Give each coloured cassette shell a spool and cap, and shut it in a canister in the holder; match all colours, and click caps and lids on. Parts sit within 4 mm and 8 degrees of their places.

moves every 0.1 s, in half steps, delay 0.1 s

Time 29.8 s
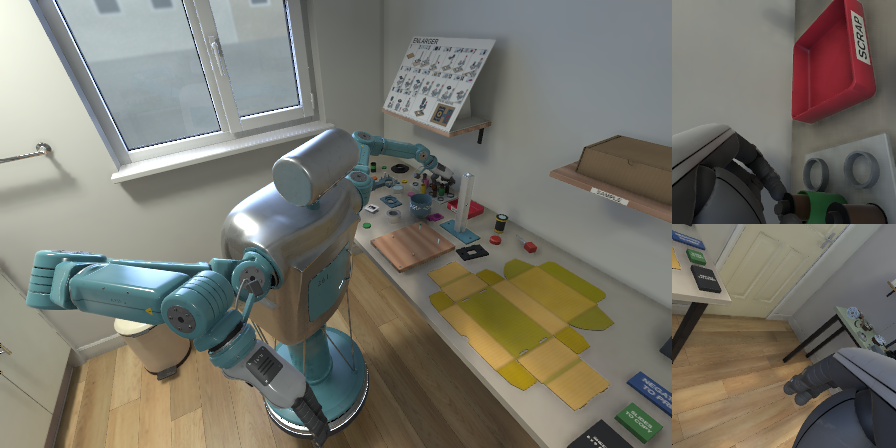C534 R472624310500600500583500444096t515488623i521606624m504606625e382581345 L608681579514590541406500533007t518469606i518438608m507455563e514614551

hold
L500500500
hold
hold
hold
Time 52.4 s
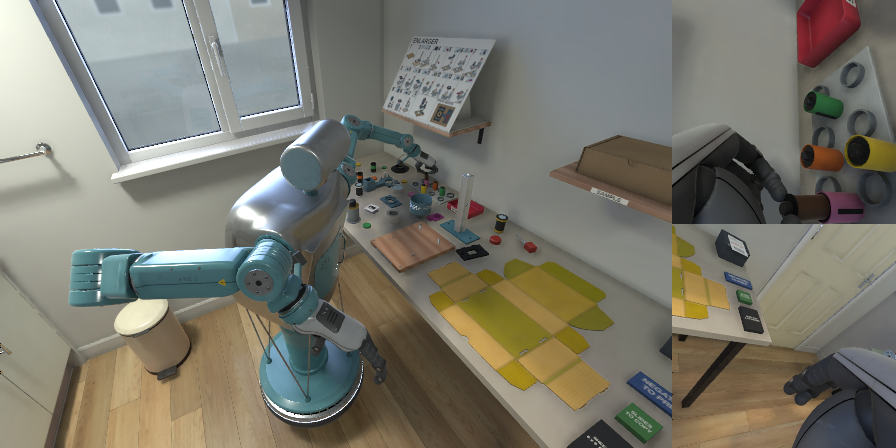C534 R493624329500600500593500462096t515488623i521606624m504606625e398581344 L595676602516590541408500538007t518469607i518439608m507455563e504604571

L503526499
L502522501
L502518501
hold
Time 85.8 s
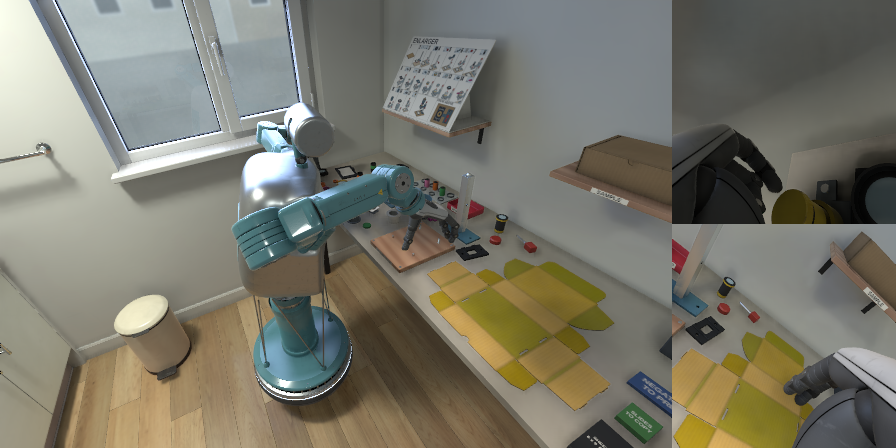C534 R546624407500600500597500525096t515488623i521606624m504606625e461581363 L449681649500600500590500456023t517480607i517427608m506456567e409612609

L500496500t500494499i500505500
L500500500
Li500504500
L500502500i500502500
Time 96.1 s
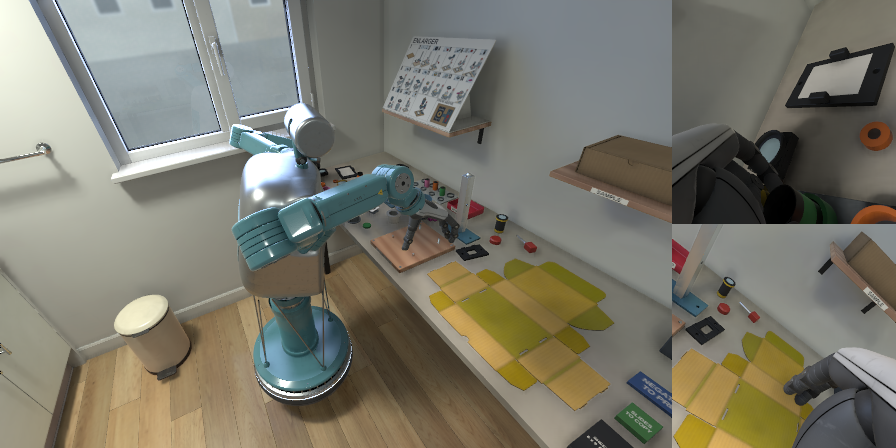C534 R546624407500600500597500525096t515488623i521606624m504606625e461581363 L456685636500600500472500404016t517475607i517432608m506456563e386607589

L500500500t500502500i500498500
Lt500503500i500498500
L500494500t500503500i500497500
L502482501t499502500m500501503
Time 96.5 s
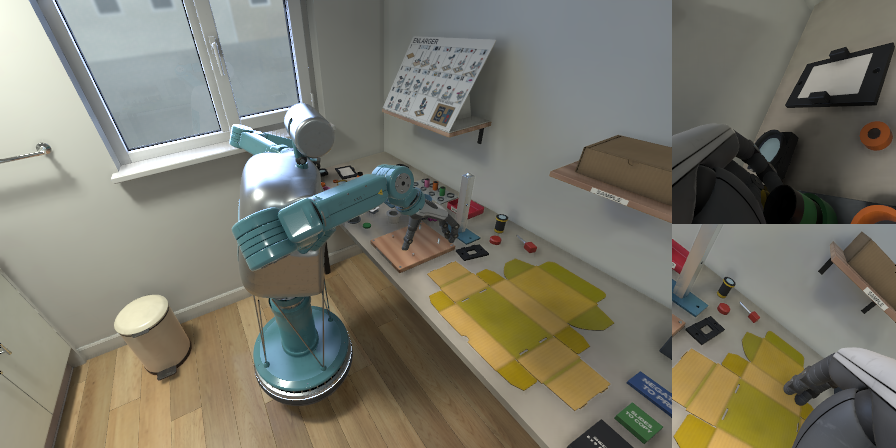C534 R546624407500600500597500525096t515488623i521606624m504606625e461581363 L456685636500600500472500404019t518477607i517430608m506456563e386607589

L507472503501500498500t499500500m500501506
L527472509499500497500m500502507
L552478516498500495500t500499500m500500506e525514534
L578486525499500493500m500499505e543526554
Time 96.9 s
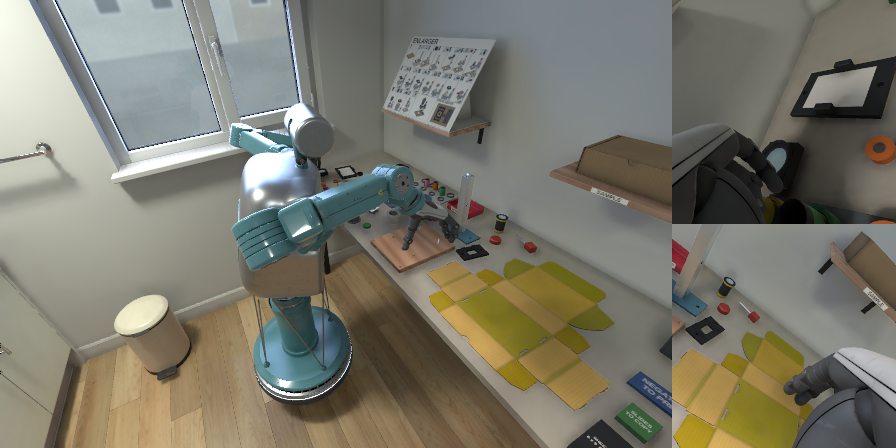C534 R546624407500600500597500525096t515488623i521606624m504606625e461581363 L460679637501600500472500404021t517479607i517428608m506458569e388607591

L595488532499500493500m500499504e560528565
L605492534497500492500e572528568
L607494534497500490500e574532562
L607496534499500491500
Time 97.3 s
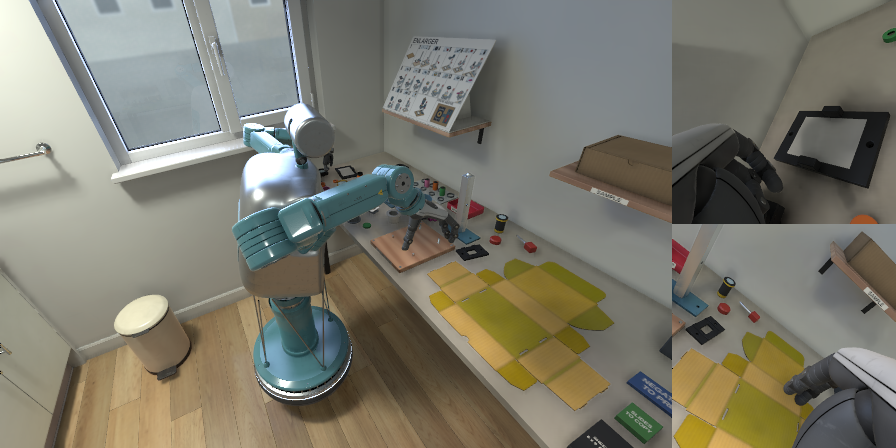C534 R546624407500600500597500525096t515488623i521606624m504606625e461581363 L478677643506600497472499404021t517478607i517428608m506457574e399611602

L607496534499500491500
L607500534497500490500
L605502534498500488500
L605504534500500489500
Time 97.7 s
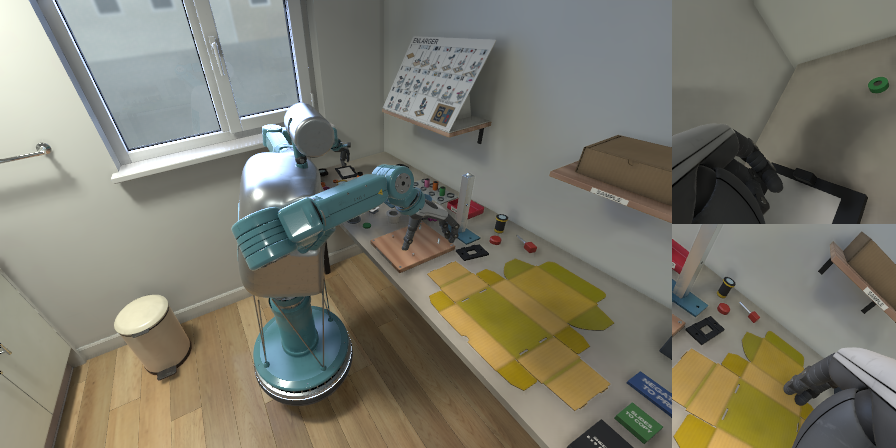C534 R546624407500600500597500525096t515488623i521606624m504606625e461581363 L501676650513599495472499404021t517478607i517428608m506457574e417618613

L605506534499500491500
L605510534499500491500
L604512536500500489500
L604518536500500489500
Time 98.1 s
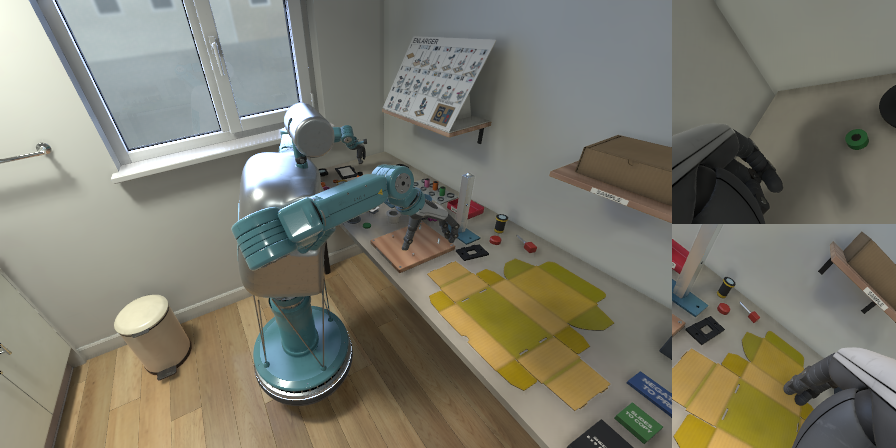C534 R546624407500600500597500525096t515488623i521606624m504606625e461581363 L524678657519598493472499404021t517478607i517428608m506457574e437624617

L601524534499500491500
L589532530499500491500
L572536525501500492500e582520483
L545536518502500494500
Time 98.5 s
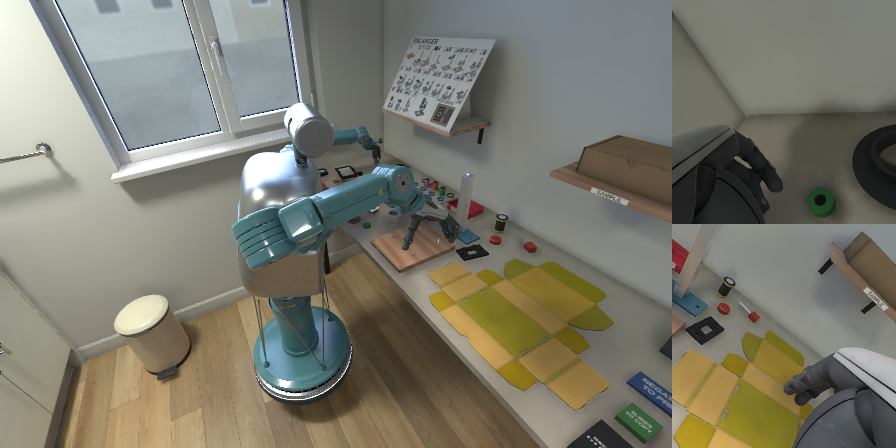C534 R546624407500600500597500525096t515488623i521606624m504606625e461581363 L545683663525596491472499404021t517478607i517428608m506457574e458630616

L522530511501500496500
L507518505
hold
hold
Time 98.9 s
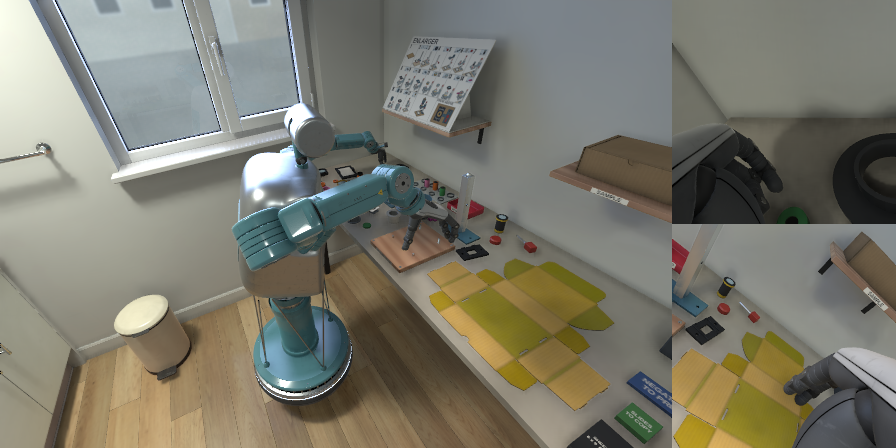C534 R546624407500600500597500525096t515488623i521606624m504606625e461581363 L552689666528596491472500404021t517478607i517428608m506457574e467633613

hold
L497508503501498498500
L495518502
L495524502
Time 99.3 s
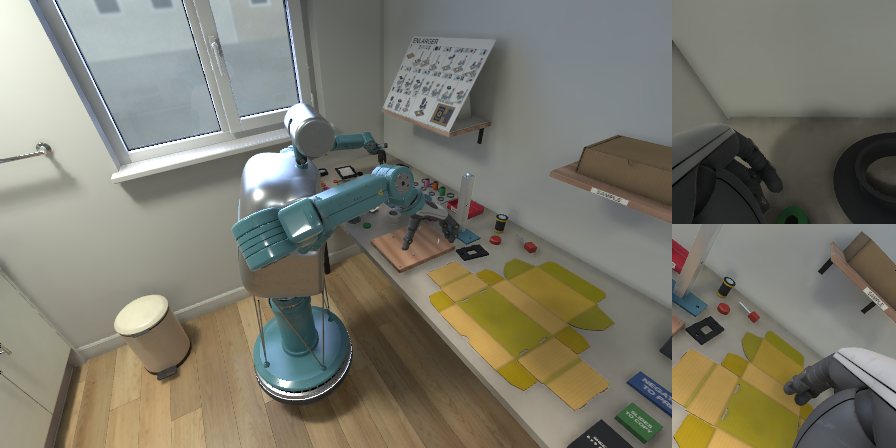C534 R546624407500600500597500525096t515488623i521606624m504606625e461581363 L552690666529595492472500404021t517478607i517428608m506457574e466633613

L497526501t500497500i500503500
L500522500t500495500i500506500
L500516500
L500508500i500506500
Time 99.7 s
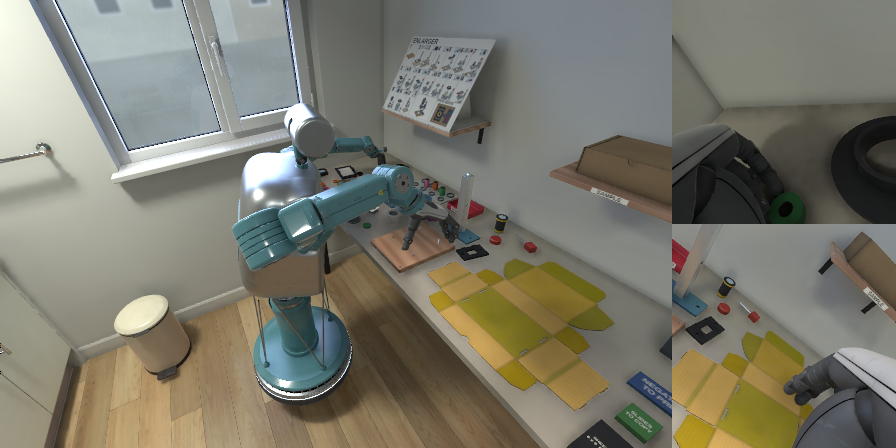C534 R546624407500600500597500525096t515488623i521606624m504606625e461581363 L551695666529595492472500404016t517475607i517432608m506457574e467635613

Lt500498500i500506500
Lt499502500i500501499
Lt500500499i501502498m500500499
Lt500497498i501504497m500500497
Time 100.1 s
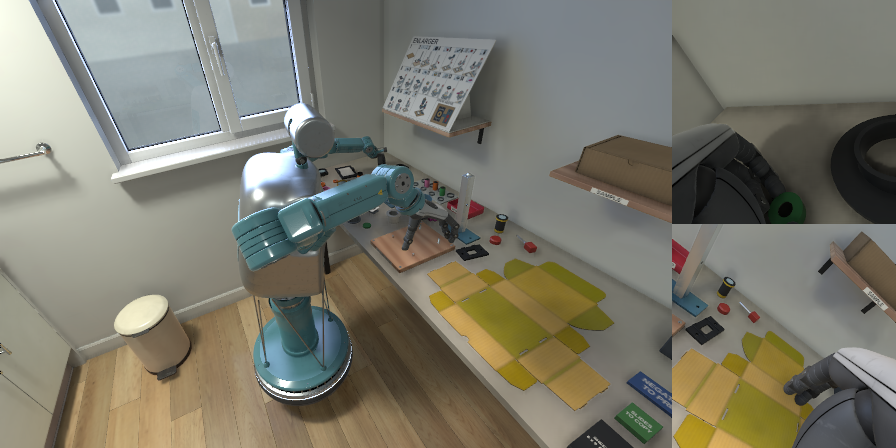C534 R546624407500600500597500525096t515488623i521606624m504606625e461581363 L551695666529595492473500404014t517475606i517435608m506457574e467636613

Lt500496499
L500500500t500495499i500506499m500500497
L501484498500502500500i501506498m500500497
L506466491m500500497
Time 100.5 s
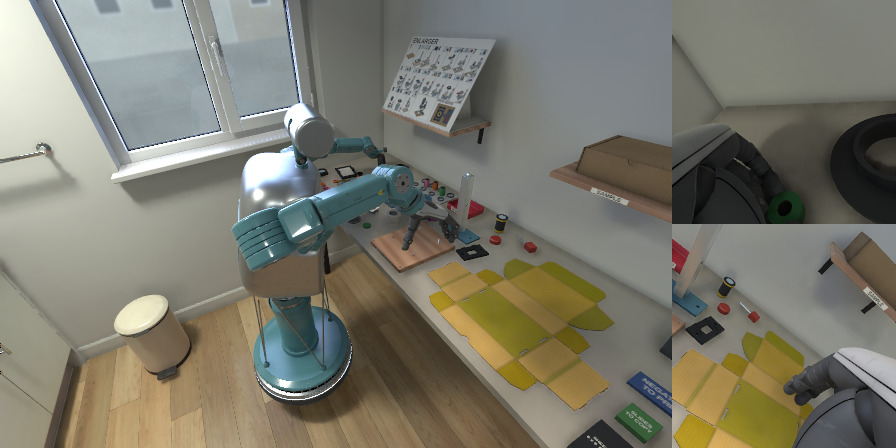C534 R546624407500600500597500525096t515488623i521606624m504606625e461581363 L551695666529595492472500404013t517473606i517435608m506456570e467636613

L519448473500504500500t500498498i501505498m500500497
L533440451500508500500t500499499i500503499m500500497
L545446430500510500500
L555456417500510500500m500499499
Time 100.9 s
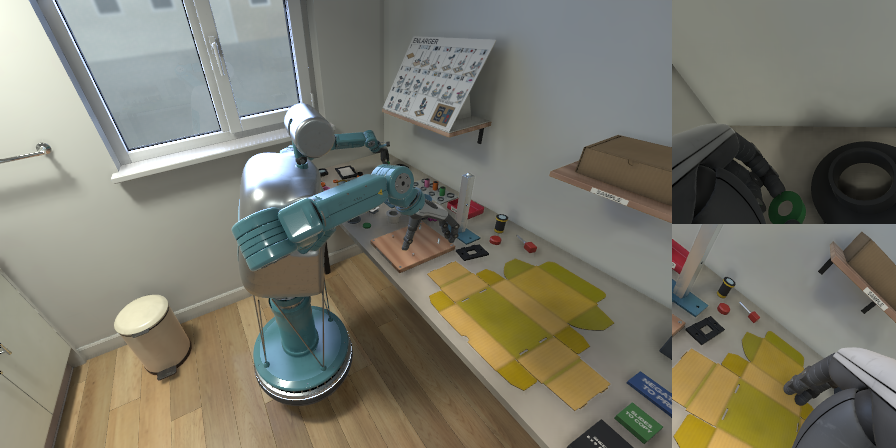C534 R546624407500600500597500525096t515488623i521606624m504606625e461581363 L556684659529595491468500405013t518473607i517435608m506456566e466632614

L563466409500510500500e532486491
L563474407500510500500
L562480404500512500500
L562484404500512500500
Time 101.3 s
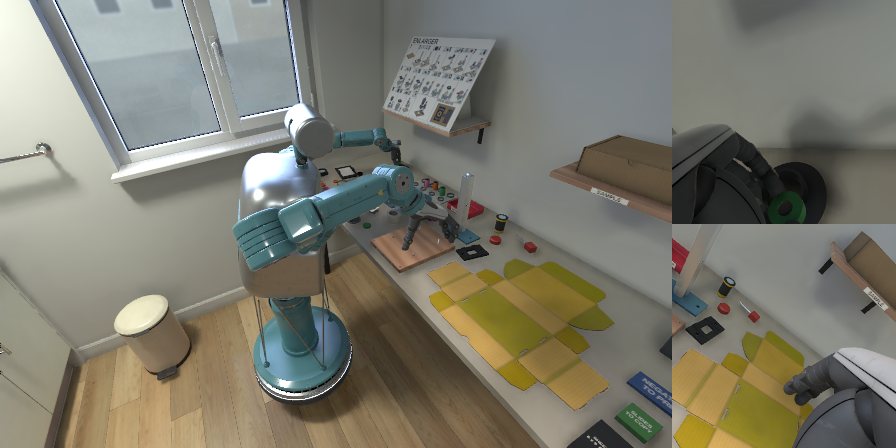C534 R546624407500600500597500525096t515488623i521606624m504606625e461582363 L569678639528595489461501408013t518473607i517435608m506455566e472630612

L562486404500510500500
L564490405500510500500
L564494405500510500500e560496464
L564496405500510500500e562494458
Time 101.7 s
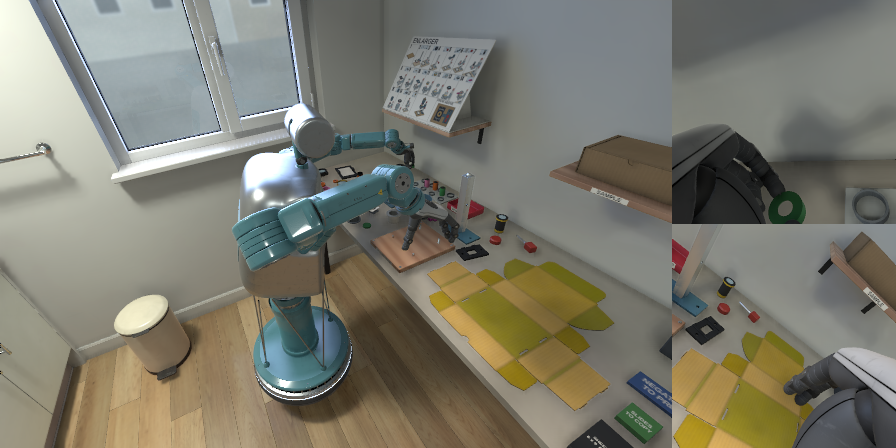C534 R546624407500600500597500525096t515488623i521606624m504606625e461581363 L584675616527595487453501412013t518473607i517435608m506455566e486630604

L562498404500510500500e562496454
L562500404500510500500
L564504405500510500500
L561506406500510500500
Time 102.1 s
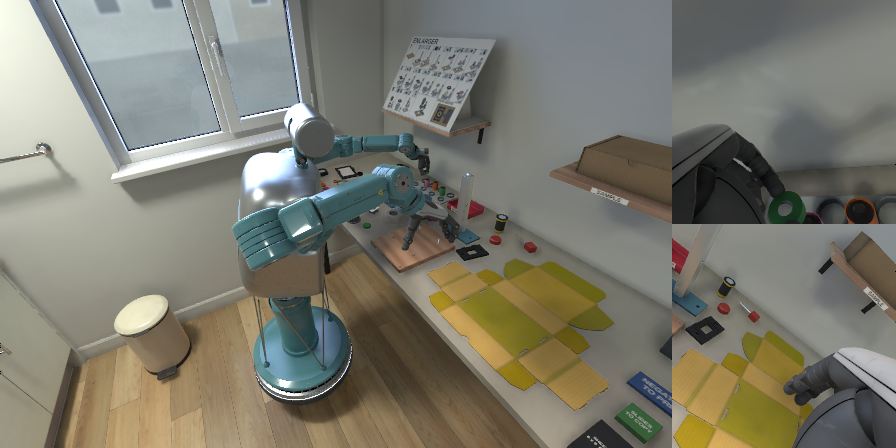C534 R546624407500600500597500525096t515488623i521606624m504606625e461581363 L596675598526596485448501415013t518473607i517435608m506455566e496630597

L556508415500510500500
L549512427500508500500
L536514448500506500500
L522516466501504498500
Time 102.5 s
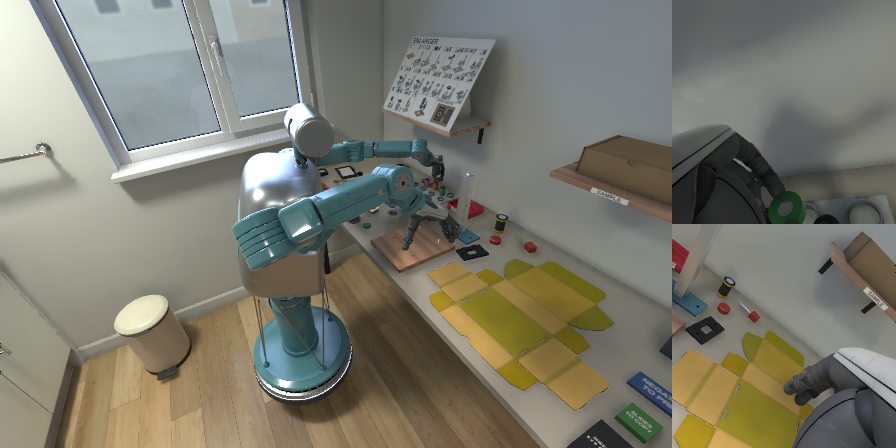C534 R546624407500600500597500525096t515488623i521606624m504606625e461581363 L608677580524596483442500419013t518473607i517435608m506455566e509631580

L510510485
hold
hold
hold
L496510499497500501500
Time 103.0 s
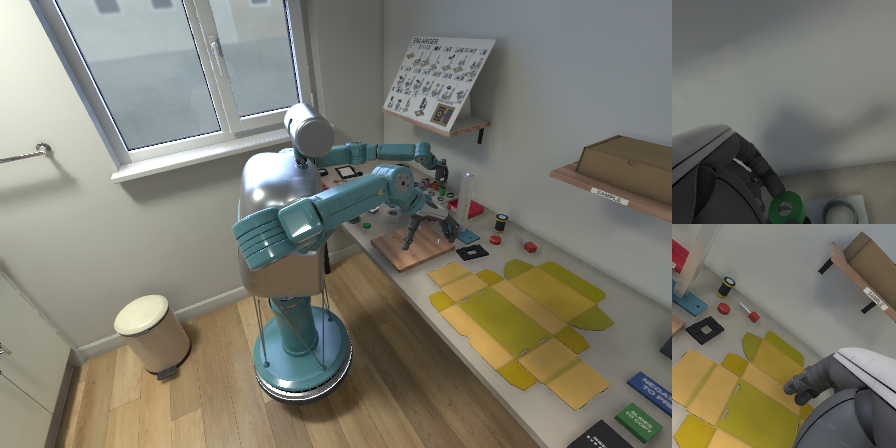C534 R546624407500600500597500525096t515488623i521606624m504606625e461581363 L609678578525595483441501419013t518473607i517435608m506455566e510632578

L494522498497502501500
L496524499
L500518500
L501514498e503498497
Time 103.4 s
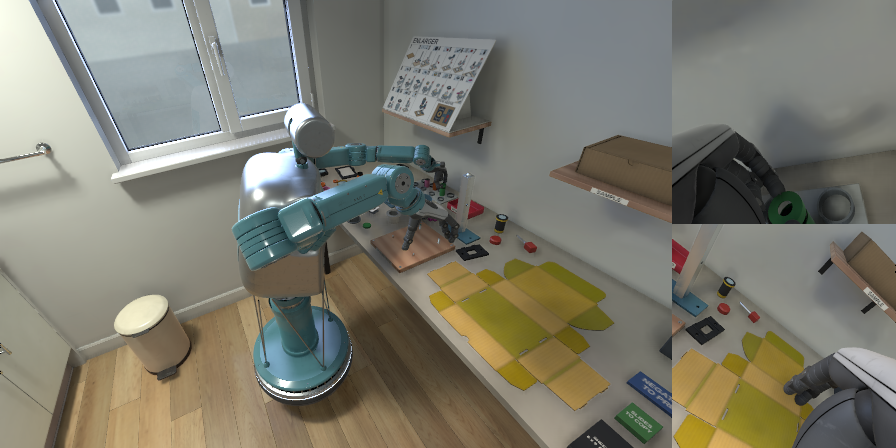C534 R546624407500600500597500525096t515488623i521606624m504606625e461581363 L608682577524595482441500420013t518473607i517435608m506455566e509634578

L501512498
L500508500
L500508500
hold
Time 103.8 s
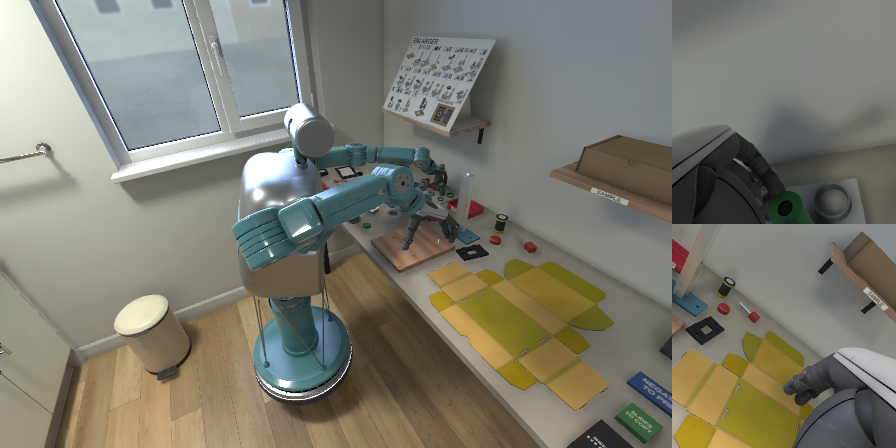C534 R546624407500600500597500525096t515488623i521606624m504606625e461581363 L608685577524595482441500420013t518473607i517435608m506455566e509634578

L500502500
hold
hold
Li500502499
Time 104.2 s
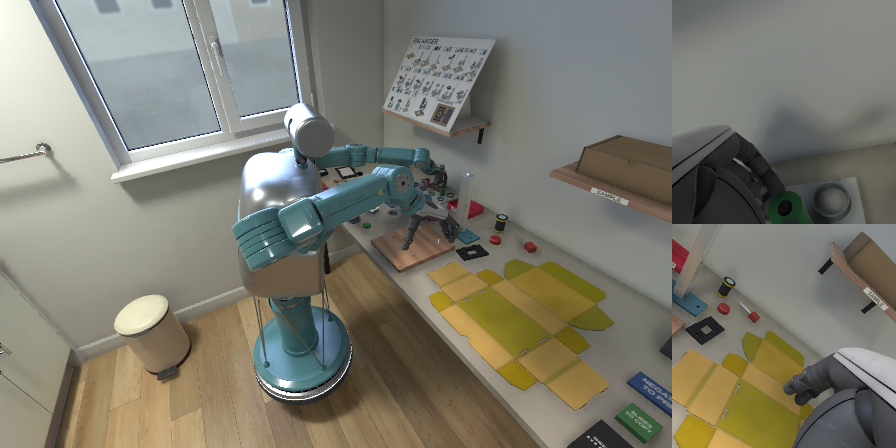C534 R546624407500600500597500525096t515488623i521606624m504606625e461581363 L608685577524595482441500420013t518473607i517435608m506455566e509634578

L500498500t499500500i500501500
Lt500501500i500499500
L500498500t500502500i500498500
Lt500503500i500497500
L500498500t500503500
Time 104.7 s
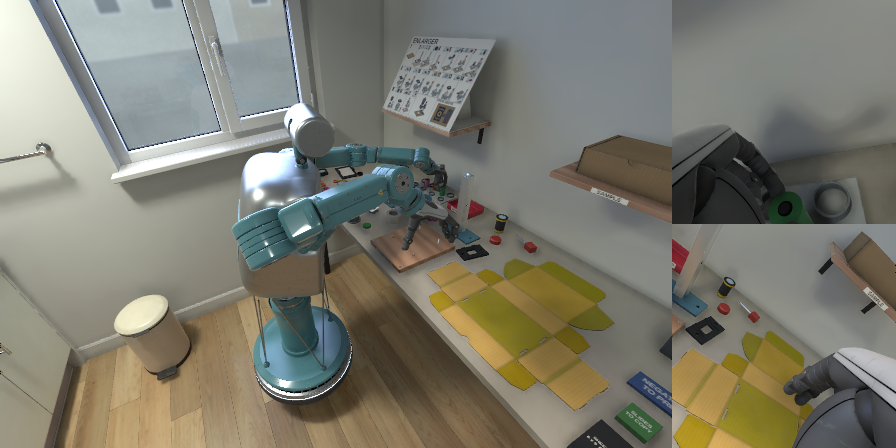C534 R546624407500600500597500525096t515488623i521606624m504606625e461581363 L608685577524595482441500420015t517475607i517433608m506455566e509634578

L500492500t500501500i500497500m500500502
L501484498m500501505
L501486498i500499499m500500505
L501490498t500497500i500504499m500501506
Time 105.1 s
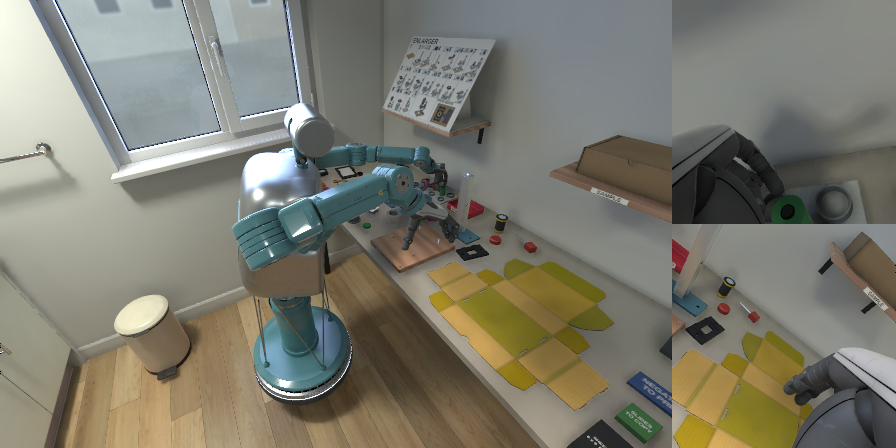C534 R546624407500600500597500525096t515488623i521606624m504606625e461581363 L608683577524595482441500420018t517477607i517430608m506456569e509633578

L500496500t500495500i500505500m500500504
L500500500i500505500
Lt500497500
L500502500t500498500
